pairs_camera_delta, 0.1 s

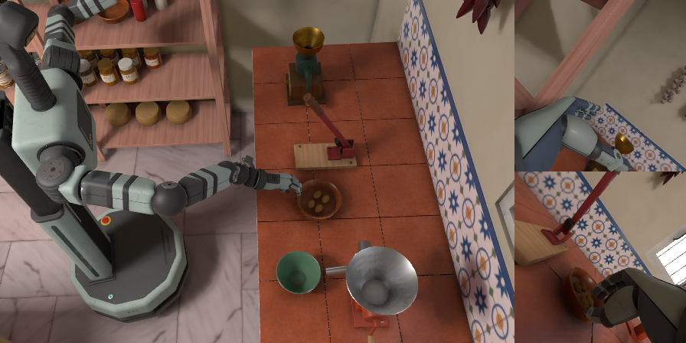R 111 59 1544, 49 48 72, 87 -23 -44, 22, tips 12 22 105, 18 56 105, 3 57 105, -10 57 102. L -220 -632 1633, 75 52 -40, -65 69 -31, 81, tips 13 10 103, 18 -89 104, 3 -89 105, -11 -90 102. Camera 1413, -3 -53 -85

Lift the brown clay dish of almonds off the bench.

R: position x=+2 y=+2 z=+1 grip=-1 thumb thumb_x=+0 thumb_y=+0 thumb_z=+0 index index_x=+0 index_y=+0 index_z=+0 middle middle_x=+0 middle_y=-1 middle_z=+0 ring ring_x=+0 ring_y=+0 ring_z=+0 | L: position x=+0 y=+0 z=+0 rotation rx=+0.1 ry=+0.0 rz=+0.0
